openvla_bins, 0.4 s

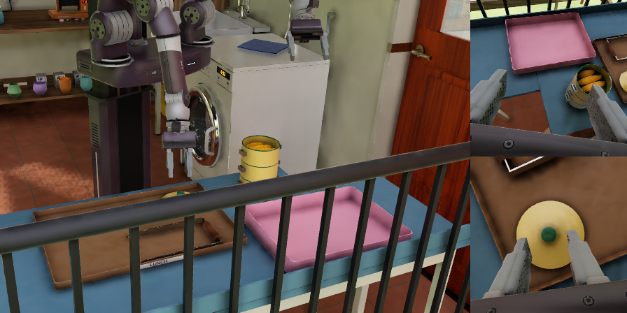R -163 49 1634, 4 100 -2, -98 3 -22, 44. L 231 -317 1731, 6 91 -41, -100 3 -7, 94. Base. Camera 851, 6 -90 -43

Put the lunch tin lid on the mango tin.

130 162 134 128 128 128 118 128 128 128 128 128 128 255 128 128 128
